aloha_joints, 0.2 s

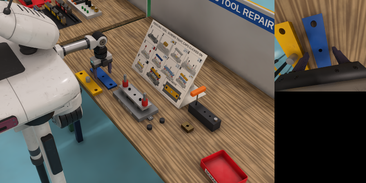R joints -94 89 93 93 91 87 90, 612 400 32, 0 0 -100, 100 0 0, 78. Torso joints 661. Base. Camera -26 -871 1140, 42 62 -66, 82 -57 -1
[-1.635, 1.552, 1.619, 1.624, 1.592, 1.521, 1.579, 0.71, 0.661, 0.000, 0.000, 0.000]

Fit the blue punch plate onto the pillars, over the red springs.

[-1.631, 1.544, 1.628, 1.616, 1.600, 1.512, 1.583, 0.71, 0.661, 0.000, 0.000, 0.000]
